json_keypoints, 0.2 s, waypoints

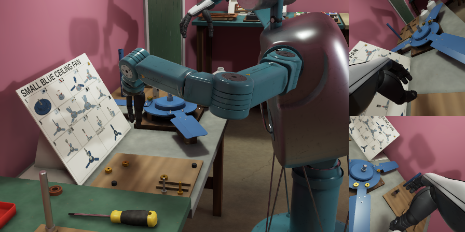R 468 -230 273, 0 0 -100, 97 26 0, 86, tips 15 -4 124, 21 97 125, 4 98 125. L 548 316 124, 0 -1 -100, -51 86 -1, 28, tips 15 -26 124, 24 -68 126, 6 -69 126. Base. Camera 146 1512 616, 22 -91 -36, -97 -23 -2
{"right": {"points": [467.1, -230.5, 392.5, 416.2, -244.3, 272.3, 518.9, -216.5, 272.7], "thumb": [14.8, -4.1, 124.1], "index": [21.0, 97.1, 125.3], "middle": [4.1, 97.6, 125.3]}, "left": {"points": [548.7, 317.3, 243.9, 536.0, 336.9, 123.8, 560.6, 295.9, 124.0], "thumb": [15.4, -25.5, 124.2], "index": [23.8, -67.9, 125.6], "middle": [6.3, -68.6, 125.6]}, "base": [0.0, 0.0, 0.000]}

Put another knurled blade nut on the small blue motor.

{"right": {"points": [467.0, -230.3, 392.6, 415.9, -244.3, 272.4, 519.0, -216.5, 272.8], "thumb": [14.9, -4.5, 124.1], "index": [21.0, 96.5, 125.2], "middle": [4.2, 98.0, 125.3]}, "left": {"points": [556.8, 359.1, 210.9, 540.8, 375.9, 90.8, 574.3, 341.6, 91.1], "thumb": [15.3, -26.0, 124.3], "index": [23.8, -68.0, 125.6], "middle": [6.3, -69.3, 125.7]}, "base": [0.1, 0.0, 0.000]}
